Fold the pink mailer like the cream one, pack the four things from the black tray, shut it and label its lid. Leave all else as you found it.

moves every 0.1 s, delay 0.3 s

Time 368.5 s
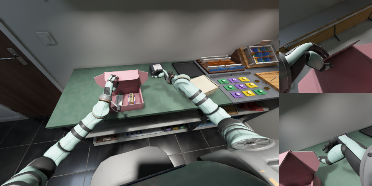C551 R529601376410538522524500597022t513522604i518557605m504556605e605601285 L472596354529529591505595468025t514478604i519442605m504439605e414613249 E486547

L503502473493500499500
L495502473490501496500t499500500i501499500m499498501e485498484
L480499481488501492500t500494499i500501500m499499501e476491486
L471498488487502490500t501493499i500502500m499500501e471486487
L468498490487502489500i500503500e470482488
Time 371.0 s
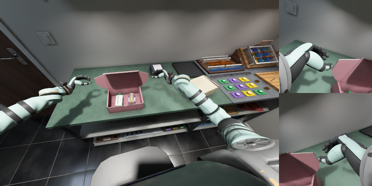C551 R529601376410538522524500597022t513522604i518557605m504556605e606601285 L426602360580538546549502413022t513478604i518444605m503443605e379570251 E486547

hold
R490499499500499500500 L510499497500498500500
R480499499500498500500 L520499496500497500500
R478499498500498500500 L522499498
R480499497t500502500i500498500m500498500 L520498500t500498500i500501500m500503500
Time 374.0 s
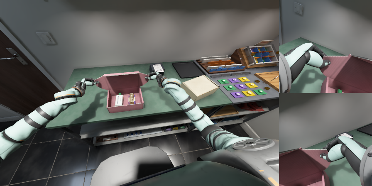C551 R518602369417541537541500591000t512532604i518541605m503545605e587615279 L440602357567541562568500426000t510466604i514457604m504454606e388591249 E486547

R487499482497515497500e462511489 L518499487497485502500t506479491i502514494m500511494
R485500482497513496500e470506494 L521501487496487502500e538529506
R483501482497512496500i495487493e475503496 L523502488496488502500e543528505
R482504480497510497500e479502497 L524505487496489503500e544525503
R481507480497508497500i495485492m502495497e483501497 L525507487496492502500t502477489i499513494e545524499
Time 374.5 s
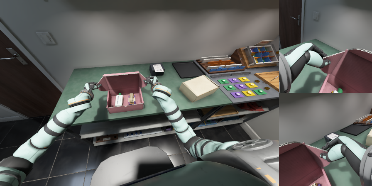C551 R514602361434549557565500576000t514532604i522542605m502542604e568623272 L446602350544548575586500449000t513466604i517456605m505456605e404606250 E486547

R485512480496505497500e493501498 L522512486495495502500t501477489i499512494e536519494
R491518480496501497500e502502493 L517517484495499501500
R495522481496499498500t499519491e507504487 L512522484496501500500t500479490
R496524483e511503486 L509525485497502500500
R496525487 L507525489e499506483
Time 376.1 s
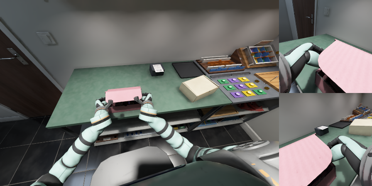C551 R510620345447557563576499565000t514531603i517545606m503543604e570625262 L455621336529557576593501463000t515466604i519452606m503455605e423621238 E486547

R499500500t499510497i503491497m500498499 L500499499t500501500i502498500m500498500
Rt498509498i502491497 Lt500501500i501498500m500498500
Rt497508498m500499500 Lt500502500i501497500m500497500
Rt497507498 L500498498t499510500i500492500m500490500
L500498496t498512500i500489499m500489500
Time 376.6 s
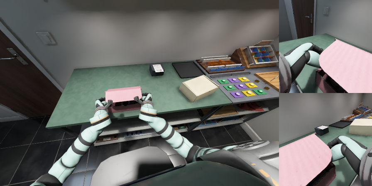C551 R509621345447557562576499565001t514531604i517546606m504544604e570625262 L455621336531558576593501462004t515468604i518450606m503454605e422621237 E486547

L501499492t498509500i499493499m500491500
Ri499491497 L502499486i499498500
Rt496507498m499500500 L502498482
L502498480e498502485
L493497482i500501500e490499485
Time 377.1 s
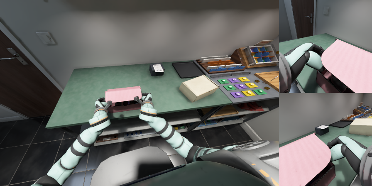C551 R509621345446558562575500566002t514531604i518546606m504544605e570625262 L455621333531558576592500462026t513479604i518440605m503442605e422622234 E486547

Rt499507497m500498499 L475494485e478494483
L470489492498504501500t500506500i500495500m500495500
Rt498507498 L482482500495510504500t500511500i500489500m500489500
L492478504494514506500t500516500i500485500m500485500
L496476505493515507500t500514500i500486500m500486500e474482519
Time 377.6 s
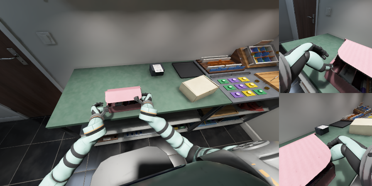C551 R509621345446558562575500566002t514530604i517546606m503543605e569625262 L451620325531558576592500462027t513480604i518441606m503441605e417621227 E486547

L497476506493516507500e474479522
L496477506493516507500e476477522
L496476505492515507500t500502500e477475522
L496476505492515507500e478473522
L498477505493516507500
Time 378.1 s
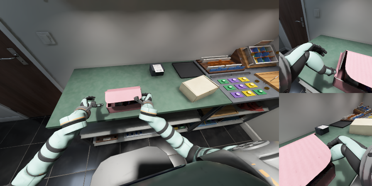C551 R509621345446558562575500566002t514530604i517546606m503543604e570625262 L445609326542569559580504440061t513497605i518423606m503423605e403612234 E486547

L501479506493516506500
Rt497507498m501500500 L505481507492515506500
L510484507492515507500
L519488508492515508500
L529493510493514508500
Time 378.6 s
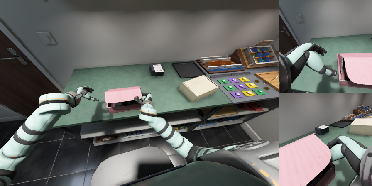C551 R509621345446558562575500566002t514530604i517546606m503543604e570625262 L444598329545582535558503418065t513499605i518422606m503422605e392597246 E486547

L536498511493513508500
L541501511492513508500
L543503511493513508500
L544503511493513508500e534491534
L534502508495510506500
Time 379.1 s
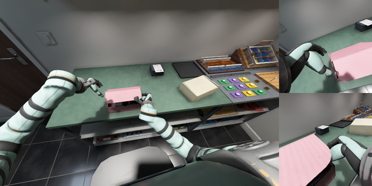C551 R509621345446558562575500566002t514530604i517546606m504543604e570625262 L458594334537593507531495405065t513499605i518422606m503422605e398584269 E486547

L516500503498504502500
hold
hold
hold
hold
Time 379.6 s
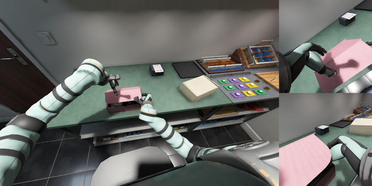C551 R509621345446558562575500566002t514530605i517546606m504543604e570625261 L474596338527596493516488402065t513499605i518422606m503422605e409581280 E486547

R501499499t498505499i500494498 L501506499499499500500
Rt499502499i500498499 L502513499
R501499499t500499500i500501500m500501500 L503514498499499500500
Ri500501500m500502500 L504513497500499500500
R502499499t500498500i500502500m500503500 L504509497502500500500
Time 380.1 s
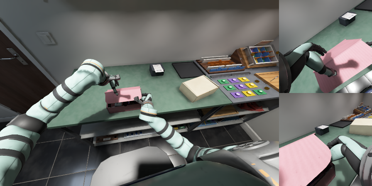C551 R509621345446558561575500566003t514529605i518546606m504543604e570625262 L474598338528596492517487402065t513499605i518422606m503422605e409583279 E486547

Rt499498500i500503500m500503500 L502505497503500500500
R502499497t499495500i500507500m500507501 L501503497503500501500
R502498494t499489499i500512499m500512500 L501501497503500501500
R502498489t499490499m499511500 Lt500496500i500501500m500502500
R502498484t499496500i500506500 L500500499502500500500t500493500i500503500m500503500
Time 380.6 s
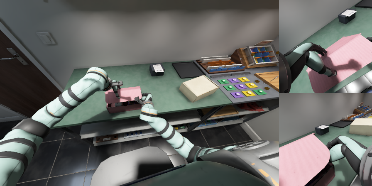C551 R510621345446558561575500566009t514526605i518549606m504546604e571625261 L475604338528596495518490402065t513499605i518422606m503422605e410587277 E486547

R503498481t499501500i500502500m499503501 L500501499502500500500
R507497481 L501500498502500501500
R521496489e520499491 L501500498503500501500
R533494501501500499500t500501500i500499500e531495498 L501500499503500500500t500499500i500499500
R530495517503498494500e529492512 L501500500504500501500
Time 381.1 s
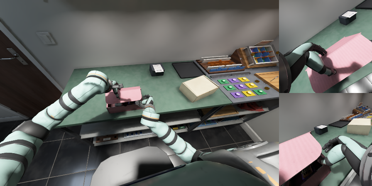C551 R511621337446558561575500566028t513518604i518560606m503559605e573626254 L475605337527596499518494402059t513495605i518424606m503422605e410588276 E486547

R521497529505496488500e524490525 L500500500506500501500t499501500i500500499
R513499528506496488500e517491525 L500502500508500501500t500502500
R508499521505497491500e513492519 L500503499509500502500t500501500i500501500m500502500
R507498517504498492500e511492516 L500503497510500502500
R507498516504498492500e510492516 L500503496511500502500t500499500i500502500m500502500
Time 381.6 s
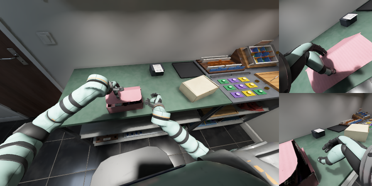C551 R524619343449560562572490568027t513520604i518559605m503559605e585623259 L475605338525597506518502402058t513495604i518424606m503424605e409590275 E486547

R508498516504498493500e510492515 L500503497511500502500t500496500i500504500m500501500
R508498517503498493500e510491515 L500505498511500502500t500491500i500506500m500502500
R507498517503498492500 L500505499511500502500t500486500i500509500m500504500
R507499517504497492500 L500505498511500501500t500490500i500506500
R507499517504497492500 L500505498511500501500t499502500i500498500m500501500
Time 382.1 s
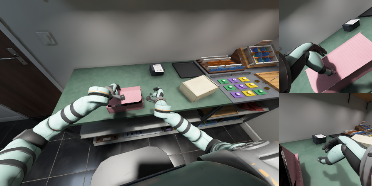C551 R529619354456562565566473570027t513520604i518559605m503559605e592618268 L475607338522595524517521404056t513495604i518427605m503426605e408594270 E486547

R507499516503498493500i500499500m500499500 L500505498510500502500m500502500
R507498516504498493500t500501500 L500505498510500502500
R508499518504497492500t501500500 L500506498511500502500i500501500m500503500
R511499525505496489500t500501500e510483520 L499508498513499502500t500496500i500503500m500501500
R514499532507496486500t500500501e511479524 L499509498516499503500t500491500i500505500m500501500
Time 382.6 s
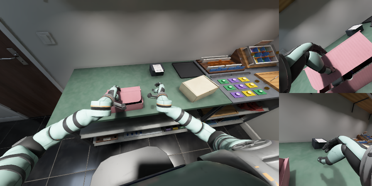C551 R533619364462564567558460571026t513520604i518558605m503559605e596613276 L475610337519589542516540410049t513491605i518430605m503429605e406599264 E486547

R515499534507495485500t500501500 L500510497516500503500
R514499534507495485500i500499500m500499500 L501511496514500502500t499500500i500499500
R514498534507495485500 L501511495510500502500
R514498533507495485500 L500510495506500501500t500505500i500497500m500499500e499503495
R512499527506496488500 L500507495498500499500
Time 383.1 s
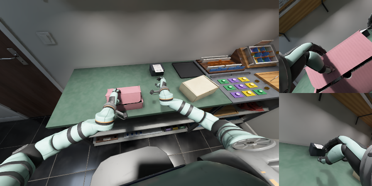C551 R540620382473564572538438569025t513521605i518558605m503558605e601602288 L475615337514574565514564424044t513488605i518432605m503430605e406604256 E486547

R509499520504497492500t500501500 L501505495490500498500t500506500i500498500m500500499
R507498516503498493500e498490511 L500503495487500498500
R507498517503498492500i500499500 L500502495486500498500t500505500i499496500m500498500
R510499524505497489500i500499500 L501505493485500497500i500497500
R512499528506496487500i501500500 L501508492484500497500i500499500e501499504
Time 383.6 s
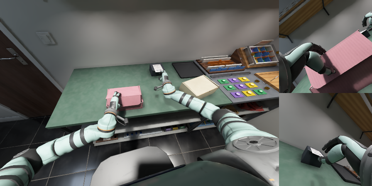C551 R547620397481561577519425564023t513521604i518557605m503557605e601596295 L476618334514574566514564425055t512495605i518427605m503426605e406605255 E486547

R508498518504497492500i500501500 L501510494485500497500
R503498505501499497500 L500511495488500498500t501493500i500504500m500504500
L500509496493500499500t501491500i500505500
L500508497m500505500
L500508497t500502500i500497500m500503500
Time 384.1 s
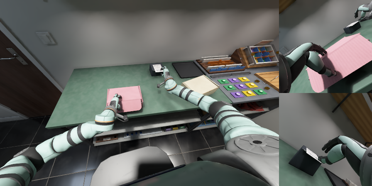C551 R552620409487557581501418558023t513522604i518557605m503557605e597592301 L477623330519589541517538409064t512500605i518425605m503422605e407605256 E486547

L499507498m500504500
L499505500
Lm499508501
hold
L500503500t500501500m498509501
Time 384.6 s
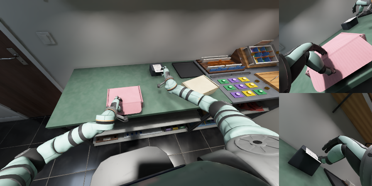C551 R552620409487557581501418558023t513522604i518557605m503557605e597592302 L477627329519591538517535408059t513495605i518426605m504419604e407606255 E486547

Lm498510501
hold
R499498500 Lm499511501
R498498500 Lm499512501
hold
Lm499513501
Lm499513501
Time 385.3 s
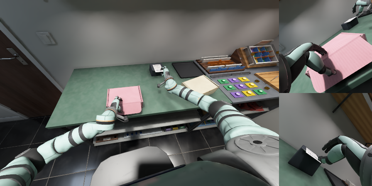C551 R552620409487557581501418558023t513522604i518557605m503557605e597592302 L477627330519590538516536408061t513497605i518425605m504421605e407606255 E486547

Lm499514501
L499496500t500507500i500493500m499507501
L499483500497500499500t500509500i500491500m498504501e499493509
L498470504493500498500t500507500m499500501
L496465509488500498500m500493500
L496465512484501497500m501491499
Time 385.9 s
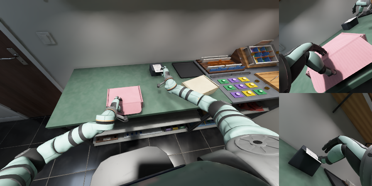C551 R552620409487557581501418558023t513522604i518557605m503557605e597592302 L477625330519591537517535408065t513501605i518421606m503426606e407605257 E486547

L496466513483501497500e504476530
L495468512483501497500m501496499e504472530
L495469512483500497500
L495468512483500497500m500499499
L495468512483501497500
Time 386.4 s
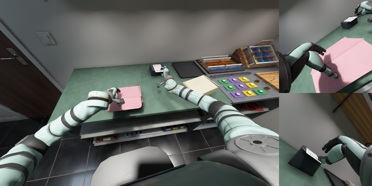C551 R552620409487557581501418558023t513522604i518557605m503557605e597592302 L475608335524596513517509402076t513506605i518416605m503417606e409594271 E486547

L496476509487501498500
L498488503494501499500
hold
hold
hold
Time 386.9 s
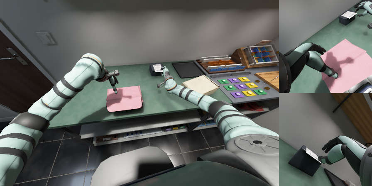C551 R552620409487557581501418558023t513522604i518557605m503557605e597592301 L473594340528595486516481403077t513506605i518416605m503416605e411580281 E486547

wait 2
L499499499
hold
L499499498
L499499498
hold
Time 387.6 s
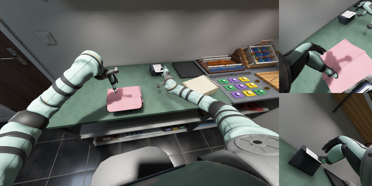C551 R552620409487557581501418558023t513522604i518557605m503557605e597592301 L473593340528595485515480403077t513506605i518416605m503416605e411579282 E486547

R499497496501500500500t500497500i500502500m500503500
R497496478502498500500t500492500i500508500m500508500
R494496459502496500500t500492500i500508500m500508500e524502479
R492495451502496499500e525501476
R492495450502496499500e523502475
R492495450502495500500e521502475
R492496451503495500500t500499500e519501476
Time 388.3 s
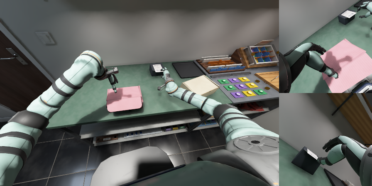C551 R550619397485556582498417556037t513515604i518564605m503564605e606592293 L473593340528595485515480403077t513506605i518416605m503416605e411579281 E486547

R492495451503495499500e517500476
R491495451503495499500e515500477
R489496451503496500500e512501478
R487498451503496500500
R481499454504495499500
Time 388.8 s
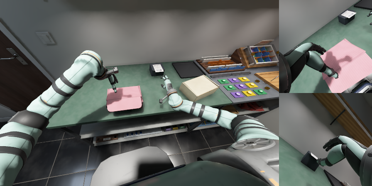C551 R546617370479552582493415552040t513513604i518565605m503565605e617592280 L472593340528595485515480403077t513506605i518416605m503416605e410579282 E486547

R475501457505495500500
R469504461506495500500e489519490
R465506464507495500500e483522494
R462506468507496501500e479524495
R464506471506496501500
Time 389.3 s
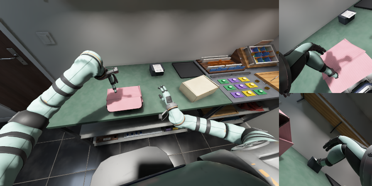C551 R536617346472547584488412545040t513513604i518565605m503565605e616599270 L472593341528595485515480403077t513506605i518416605m503416605e410579282 E486547

R477503482504497500500
hold
hold
R501499499
hold
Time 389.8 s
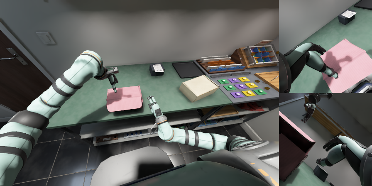C551 R521620333467538587487407535040t513513604i518565605m503565605e608608268 L472593341528595485515480403077t513506605i518416605m503416605e411579282 E486547

hold
hold
R500499498
hold
hold
hold
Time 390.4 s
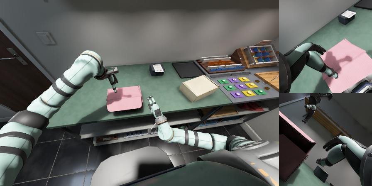C551 R521620332467538586486407535040t513513604i518565605m503565605e609607268 L472593341528595485515480403077t513506605i518416605m503416605e411579282 E486547

R486493497t500495500i500505500m500505500
R473488495t500494500i500506500m500506500
R465490494e473516508
R462493493e469516508
R470487492e475512506
R481477493e485506505
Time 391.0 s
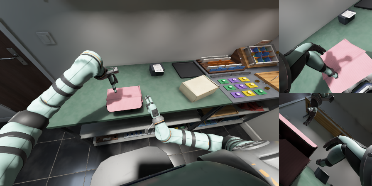C551 R513617331467538587487407535049t513509604i518570605m503570605e601612270 L472593341528595485515480403077t513506605i518416605m503416605e410579282 E486547

R491470498e493501508
R497466504e496497512
R499467508e497496513
R499469510e496496514
R498473510e496496514
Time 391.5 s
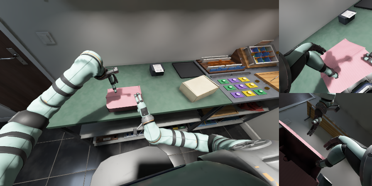C551 R501608329467538586486407535051t513507604i518571605m503571605e593616272 L473593341528595485515480403077t513506605i518416605m503416605e411579282 E486547

R498477509e496496513
R500485506e498497508
R504495502e503497502
R513505501e514495496
R524512502e525491491
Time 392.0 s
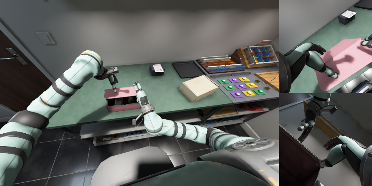C551 R500592335467538586486407535052t513507604i518571605m503571605e591613280 L473593341528595485515480403077t513506605i518416605m503416605e411579282 E486547

R537512506498499500500e538482490
R545509509495497499500e547470491
R544510513491495497500e547461495
R538513515487493496500e542455500
R534514516486491495500
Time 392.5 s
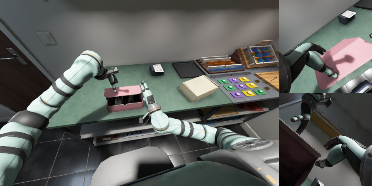C551 R514597338465540585485408537052t513507604i518571605m503571605e608604276 L473593341528595485515480403077t513506605i518416605m503416605e411579282 E486547

R530514515486492496500
R518508508491496498500
hold
R499498499500500499500
hold
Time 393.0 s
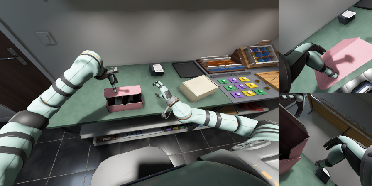C551 R532605346458561567473421555052t513507604i518571605m503571605e625582276 L472593341528595485515480403077t513506605i518416605m503416605e410579282 E486547

hold
L511503503494499499500t500501500i500499500m500498500
L520508507490499498500
L516511504493500499500
L508512498499500500500m500501500
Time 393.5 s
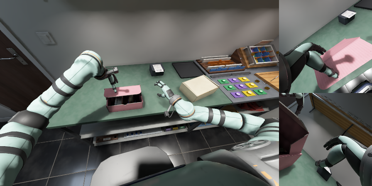C551 R533606346458562567472421555052t513507604i518571605m503571605e625582276 L472593341528595485515480403077t513506605i518416605m503416605e411579282 E486547

L503510494506500501500m500501500
L500508492511500501500t500499500i500501500
L499507492515500502500t500495501i500503501m500502500
L500507493516500503500t500491502i500506502m500504501
L501507494516500503500t500485502i500510502m500506501
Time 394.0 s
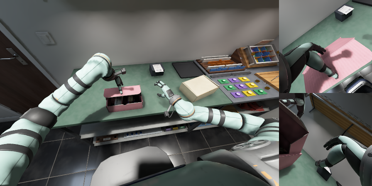C551 R533606346458562567472421555052t513507604i518571605m503571605e625582276 L479600341529593479516474405079t513506604i518415605m503415605e416581284 E486547

L501507495517500502500
L500508496517500502500t500497500i500501500m500501500
L499508496517500503500i500497499
L499508497517500503500i500498499
L500507498516500502500t499499500m500501500
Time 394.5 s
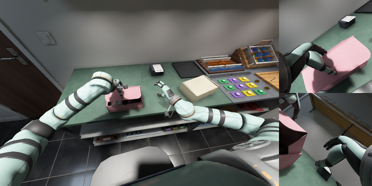C551 R533606346458562567472421555052t513507604i518571605m503571605e625582276 L480604340525597508516504401060t513495607i518424607m503420606e413591276 E486547

L499507498516500502500t499496500i500502500
L499507499516500503500t500494500i500503500m500502500
L499505500514500503500t500493500i500503500m500502500
L499503501513500502500t500492500i500504500m500503500
L499503502511500501500t500492500i500504500m500504500
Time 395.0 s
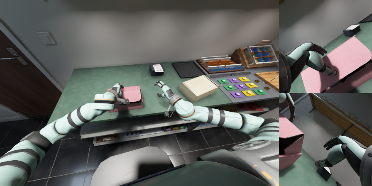C551 R533606346458562567472421555052t513507604i518571605m503571605e625582277 L480609340520589541515538409063t513497606i518423607m503421606e410599267 E486547

L499503501508500501500t500492499i500505499m500504499
L498501500505499501500t500491498i500506499m500505499
Lt500491498i500507499m500505499
Lt500487498i499511499m500509500
Li499511499m500509500
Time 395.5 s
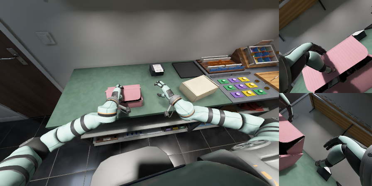C551 R533606346458562567472421555052t513507604i518571605m503571605e625582276 L480610341517581557513555418050t514490606i518428606m503425605e409601264 E486547

Lt499493499i500508499m500507500
Lt499494499i500507499m500506500
hold
R498499502499499498500t500496500i500504500m500504500 Lt499498500i500503500
R495500509495495494500t500491500i500510500m500510500 Lt499499500
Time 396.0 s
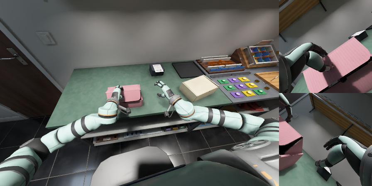C551 R533606346458562567472421555052t513507604i518571605m503571605e625582277 L479610341516580558514557419032t514481604i517437605m503435605e409602263 E486547

R493501516491492490500t500487500i500514500m500515500 Li500501500
R493500519489492488500t500486499m500514500 Lt499499500m500502500
R493500518489491488500i500507498 Lt499499500
R493500518490491488500i500504499 Lt499499500
R493500518490492488500 Lt499499500
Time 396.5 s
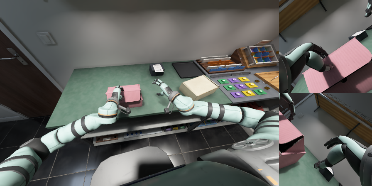C551 R531607351460572557459430559075t513496605i518584606m503583606e624572287 L479610341516580558514557419029t514481604i518440605m503438605e409602263 E486547

R493500517489492488500
R492501517489491488500 Lt499499500
R491501518489491488500
R491500518489491488500
R490501516489491489500
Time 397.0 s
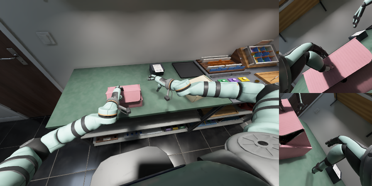C551 R528609360470588537438452562081t513490603i518588605m503589606e618557299 L479610341516580558514557419029t514482605i517440605m503439605e409602263 E486547

R490502515490492489500 Lt499514500i500485500m500486500
R493499516492493489500e425435524
R496496518494494490500e427451516 Lt499503500i500495500m500494500
R495498517492494489500e439477511 Lt499498499i500502500m500502500
R491502515490493488500e447497511 Lt499502499i500498500m500498500
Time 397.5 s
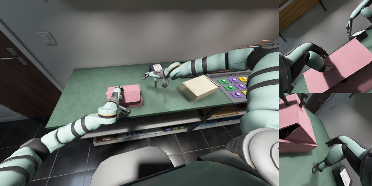C551 R523612370486598513419481556081t513490603i518588604m503589606e588524317 L479610341516580558514557419043t513488605i518433605m503432606e409602263 E486547

R483507513490492487500e448510511 Lt499506499i500494500m500495500
R473512511491493488500e450521510 L501499500i500495500
R464514503494496492500e461525508 Lt499505500
R460515495498498497500e473522505
R467519491e483522504
